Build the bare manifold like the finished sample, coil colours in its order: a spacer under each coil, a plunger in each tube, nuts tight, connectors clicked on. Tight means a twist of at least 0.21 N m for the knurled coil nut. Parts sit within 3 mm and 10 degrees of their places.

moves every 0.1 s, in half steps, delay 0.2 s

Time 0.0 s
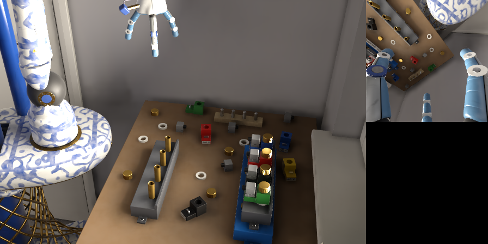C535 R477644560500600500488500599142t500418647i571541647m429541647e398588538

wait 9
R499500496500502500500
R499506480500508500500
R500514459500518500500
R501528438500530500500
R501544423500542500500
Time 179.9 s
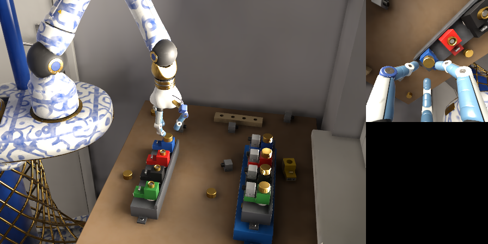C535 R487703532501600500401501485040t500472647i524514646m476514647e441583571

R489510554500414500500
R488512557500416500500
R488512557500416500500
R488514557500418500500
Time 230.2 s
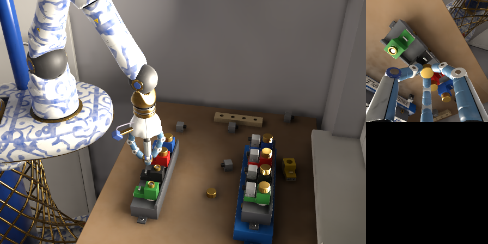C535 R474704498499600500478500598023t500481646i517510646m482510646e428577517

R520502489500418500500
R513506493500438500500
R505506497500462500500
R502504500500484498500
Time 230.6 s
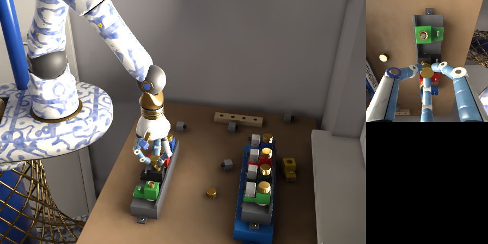C535 R480704494500600500418500558023t500481646i518509646m483510646e428580509

hold
hold
hold
R500502500i488493494m511492494
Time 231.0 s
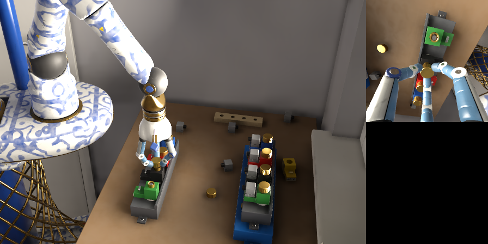C535 R480705494500600500412500548023t500481646i518509646m483510646e428581509

R502506501502500500500e498508486
R502510501e499510482
R500514500e502510483
R498514500
R500512500
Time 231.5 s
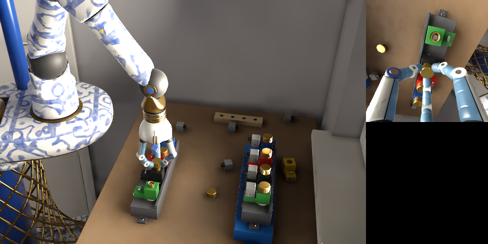C535 R481706494500600501412500548023t500481646i517510646m483510646e428582506

R500508500
hold
hold
R500500500500546500500
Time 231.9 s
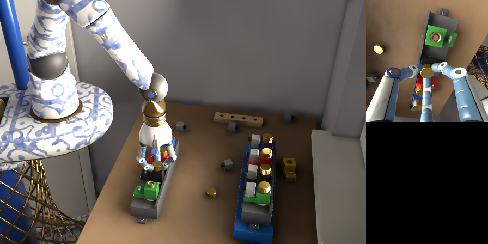C535 R480709494501600501412500548023t500481646i517510646m483510646e429583505

R500500500500592502500
R500500500500610502500
R500500500500612500500
R500500500500614500500
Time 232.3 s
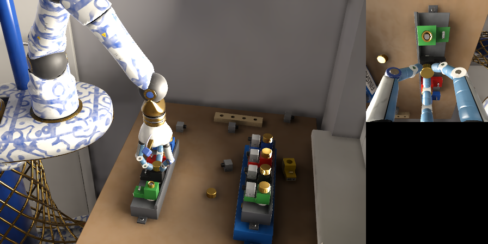C535 R480709494500600501432500574023t500481646i517509646m483510646e430582507

R500500500502614501500
R500500500502612501500
R500500500500612500500
R500500502500610500500
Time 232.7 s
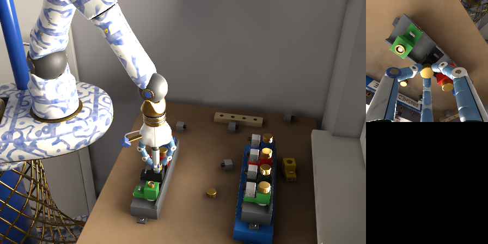C535 R480709494500600501509499600023t500481646i517509646m483510646e434581513

R500500502500612502500
R500500500500614502500
R502500501500612502500
R500500502502612500500
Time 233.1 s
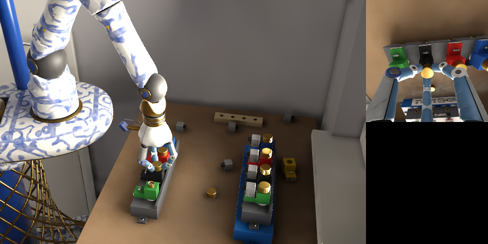C535 R480709494501600501579499561023t500481646i517509646m483510646e437581518

R500500500502612500500
R500500500500612502500
R502500500500612502500
R502500501500612500500
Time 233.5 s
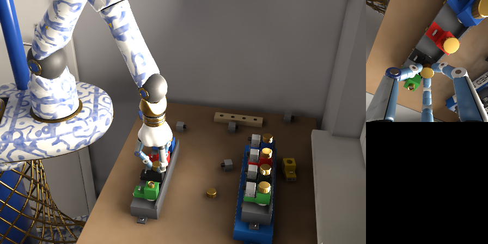C535 R480709494501600501598499483023t500481646i517509646m483510646e440581524

R500500502500610500500
R500502500500612500500
R500502500500612502500
R500500502500610502500
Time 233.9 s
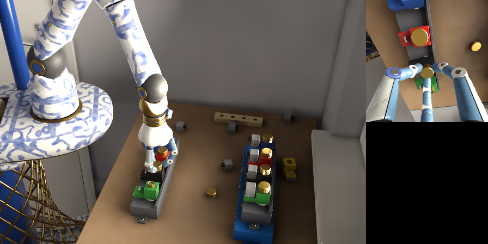C535 R480709494500600501554500416023t500481646i517509646m483510646e444581529

R500500502500612500500
R500500500500612500500
R500502500500614502500
R500502502500612502500
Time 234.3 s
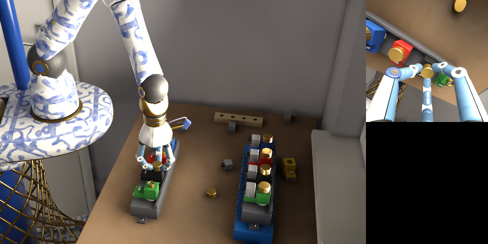C535 R480709494500600501475501403023t500481646i517510646m483510646e448583535

R500500502500612502500
R500502500500612502500
R500502500500612502500
R499502502500612502500
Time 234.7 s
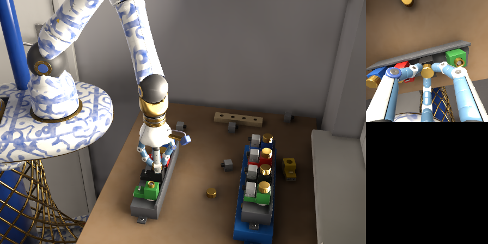C535 R480709494500600501412501453023t500481646i518509646m483511646e452585541

R499502502500612502500
R499502502500612502500
R499502502500612502500
R499502502500614502500
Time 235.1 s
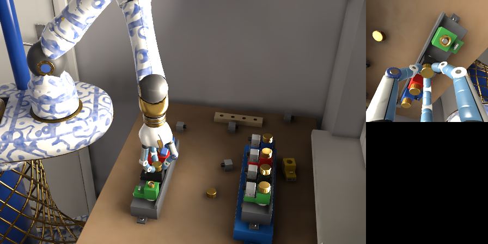C535 R480709494501600501406500534023t500481646i518509646m483510646e457589548

R500502502500604502500
R500502500502564501500
R500502502502524501500
hold
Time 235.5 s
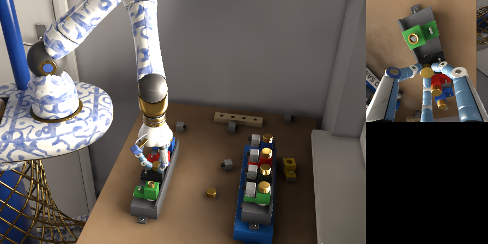C535 R481709494501600500459500591023t500481646i518509646m484510646e461594555

Rt500510496i487494494m510491494
R500500500500500500500
hold
hold
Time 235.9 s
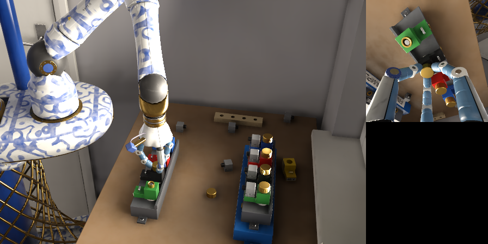C535 R481709494500600501470500595023t500481646i518509646m484510646e462595556

hold
R500500500500500500500
hold
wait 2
Rm510492495
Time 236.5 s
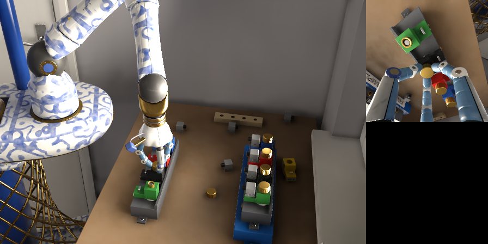C535 R480709494500600500470500595023t500481646i518509646m483510646e462595556

Rt500505499i494497498m505496498
R500502502500498500500t500499500i500500501m501500500
Ri501500500m499500500
R500502502502492500500t500498500i501501500m498501500
R498502500500454500500t500498499i502501499
R498500500500414500500t500498500i502502500m497502500
R500500500500394498500t500498500i502501500
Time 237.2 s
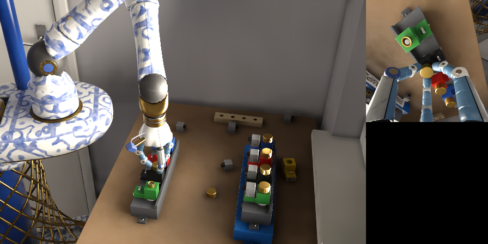C535 R481709494501600501467500595027t500478647i519510647m482510646e462595556

R500500500500392498500t500499500i501501500
R500500500500392498500t500499500
R500498500500390498500t500499500i501501500m499501500
R500498498500390498500t500499500
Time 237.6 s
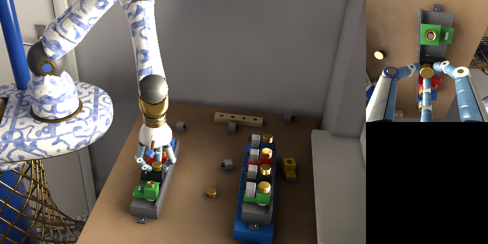C535 R480709495500600501414500551032t500476646i521511646m479512646e458590549

R498500499500390498500t500499500
R500500500500390498500m499500500
R500498500500390498500i500501500
R500498500500390498500
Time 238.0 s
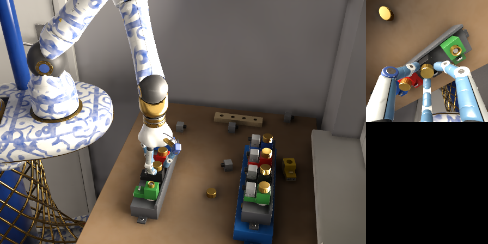C535 R480709494500600501404500473034t500475646i522512646m479513646e453586542

R500498500500388498500
R500500500500390498500
R500500500500392498500
R500500500500392500500
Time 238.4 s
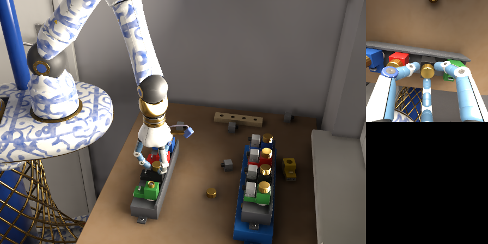C535 R480709495500600501454501411035t500475646i522513646m478512646e449583536

R500498500500390500500
R500498500500388498500
R500500498500390498500
R500500498500392498500
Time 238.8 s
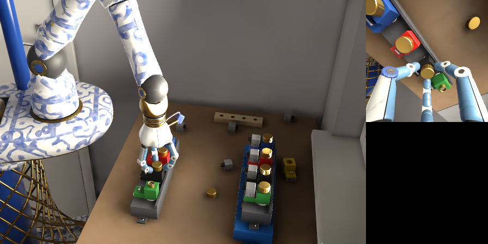C535 R480709495500600501533501405035t500475646i522513646m478512646e445582530

R502498500500390500500
R500498500500392500500
R500500500500390498500
R500500500500390498500
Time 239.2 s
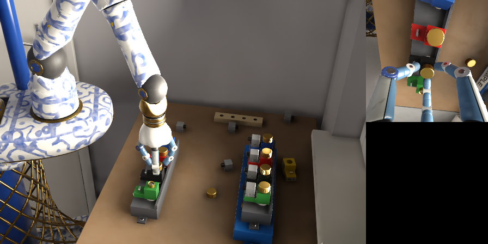C535 R480709494500600501591500459035t500475646i522513646m478512646e442581525

R500500500500390500500
R500500500498390500500
R498500500500392498500
R498498500500390498500
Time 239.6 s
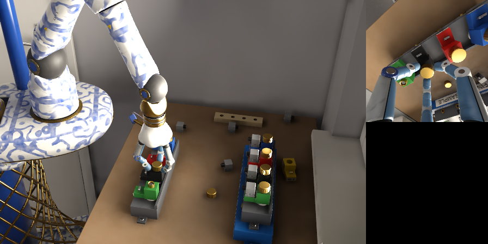C535 R480709494500600501588500547035t500475646i522513646m478512646e438581519

R500500500500390500500
R500500500498390500500
R500500500500390498500
R500500500500390498500
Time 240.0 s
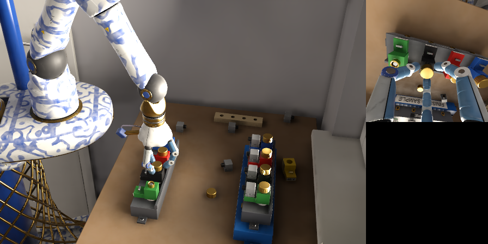C535 R480709495500600501537499593035t500475646i522513646m478512646e435581514

R500500500500390500500
R500500500500390500500
R500498498500392498500
R500500498500390498500
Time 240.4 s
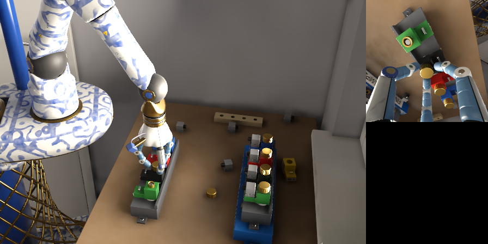C535 R480709495500600501457499590035t500475646i522513646m478512646e432582509

R500500500500398500500e473518453
R500500500500434500500
hold
hold
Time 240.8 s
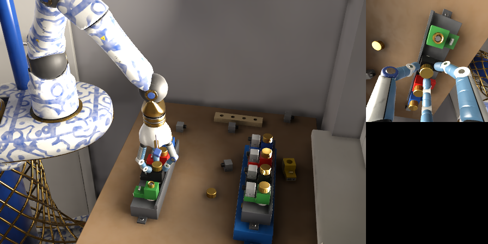C535 R480709495500600501406500533035t500475646i522513646m478512646e427585501

hold
Rt500502500i498499500m502499500e494504491
Rt500504500i496498500m504498500
Rt500504500e493506489
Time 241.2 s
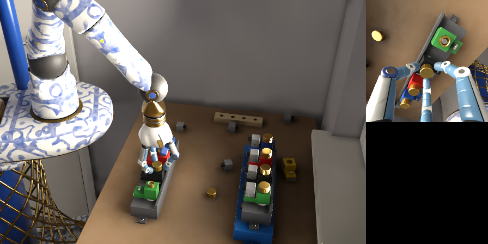C535 R480709494500600501403500523035t500475646i522513646m478512646e426585500

Rt500504500i496497500m504498500
Rt500505500i496497500m504498500e493506489
R500500500500508500500t500499500i496497500m500501500e493506487
R500500500500544500500t500502499i498499499m503499499e500500498
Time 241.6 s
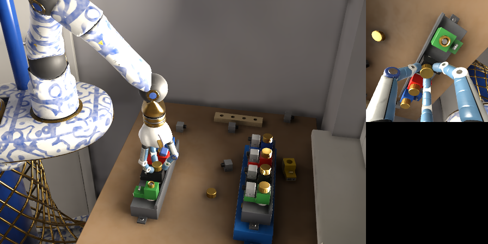C535 R480709494500600501403500523028t500478647i518511646m481511646e425586498

R500500500500584500500t500506497i493496496m508495496
R500500502500606500500t500511496i489495494m512491494
R500500500500608500500t500511495i487494493m513489492
R500498500500610500500m512490493
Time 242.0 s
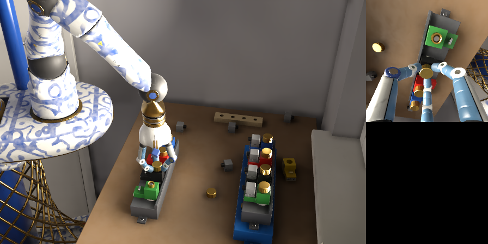C535 R480709494500600501415500553025t500479646i517509646m482512647e425586498

R500498500500610502500
R500498500500610502500
R502498500500608500500i487495494m512490493
R500498500500608500500
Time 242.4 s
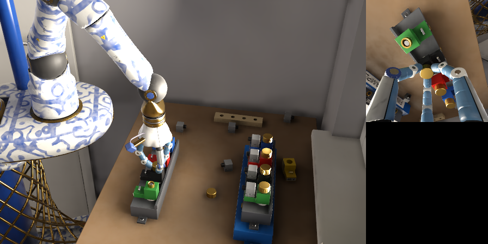C535 R480709495500600501479499598023t500480646i516509646m483511646e429583505

R500498500500608500500
R500498500500608502500
R500498500502610501500
R500498500502610500500t500509496m511489493
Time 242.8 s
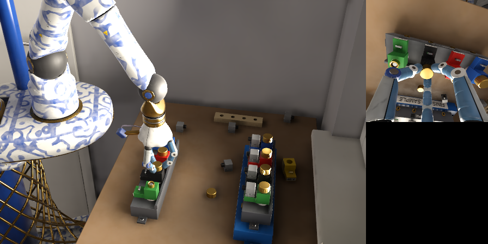C535 R480709495501600500556499583023t500481646i516509646m483511646e433582511

R500498498500608500500
R500498498500610502500
R500498498500610502500
R500498500500610502500
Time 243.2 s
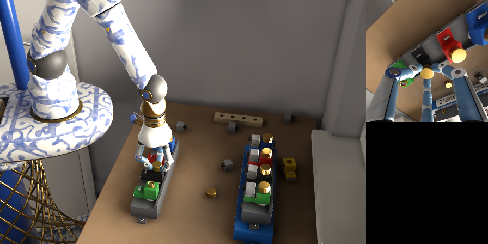C535 R480709495501600501600499508023t500481646i516509646m483511646e437581518

R500498500500610500500
R498498500500610500500
R498498500500608502500i486496494m511489494
R498498500502608501500
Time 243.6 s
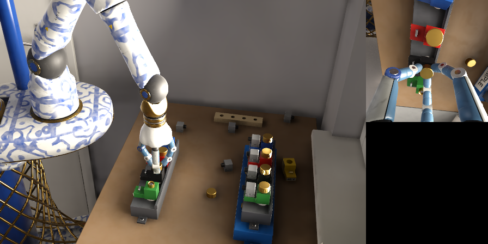C535 R480709495500600501580500440023t500480646i516509646m483510646e440581522

R498498500500610500500
R498498500500610500500
R498498500500610502500e511502520
R498498500502608501500
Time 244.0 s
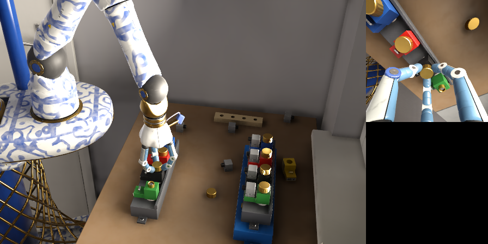C535 R481709494500600501513501401023t500480646i516510646m482510646e443581527

R497498503500610502500
R497498503500610502500
R499498502500610502500
R499498502500610500500
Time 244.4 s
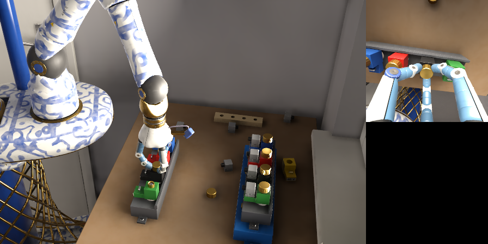C535 R480709494500600501437501422023t500480646i515510646m482510646e446582531

R499498504500610502500
R499500504500608502500i488494494m512490493
R499500504500608502500
R499498504500608502500
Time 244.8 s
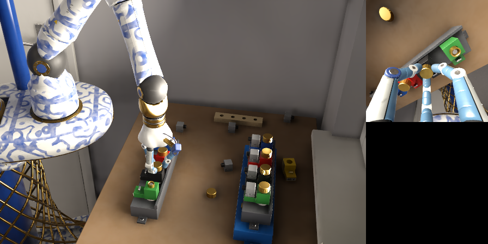C535 R480709494500600501400500492023t500480646i516510646m482510646e450584538

R501500504500608502500
R500500502500610502500e529524542
R500500502500602502500e540538558
R500500502500564500500e530534546
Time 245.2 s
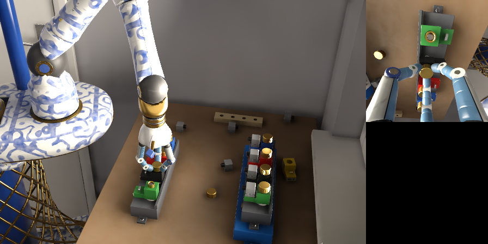C535 R480709494500600501425500566023t500480646i516509646m483510646e455587545

R500500502500524500500
hold
hold
Rt500508497i490496495m509492495
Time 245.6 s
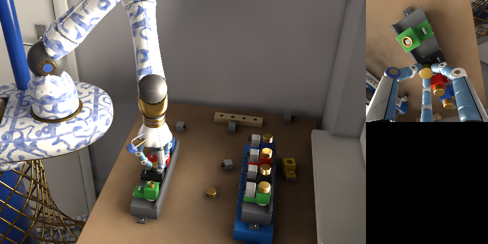C535 R480709494501600500465500594023t500480646i516509646m483509646e460593553

Rt500503499i497499499m503497499e506508509
Rt500499500i501500500m499500500
R500500502500492500500t500499500i501501500m499501500e508508508
R500500500500454500500t500498500i501501500m498501500e499496494
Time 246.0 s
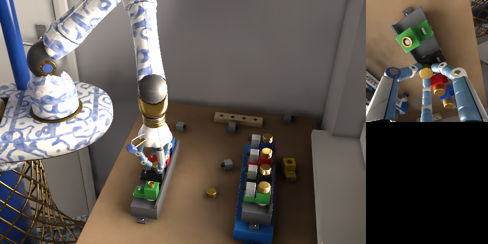C535 R480709494500600500465500594024t500479646i516509646m482510646e461593554

R500500500500414498500t500498500i501501500m498501500
R500500500500394498500t500497500i502501500m498501500
R500498500500390498500t500498499i502501499e472472462
R502498500500390498500t500499500i503502500m498501500
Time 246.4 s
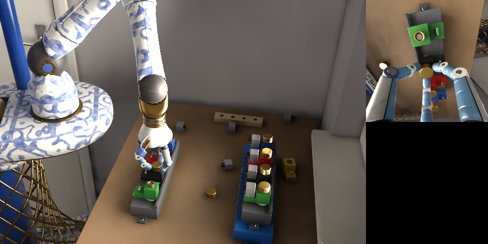C535 R480709495501600501430500571029t500476646i519511647m480511646e460592552

R500498500500388498500
R500500500498388499500m499501500
R500498500498388499500
R500498500500390498500i501500500
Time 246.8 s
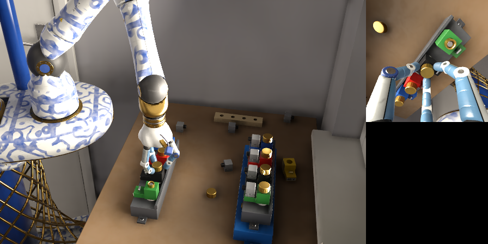C535 R480709495501600501400501497034t500475646i521512646m478512647e455587545

R500500500500390500500
R500500500500390500500t500499500
R500498498500390498500
R500498500500390498500
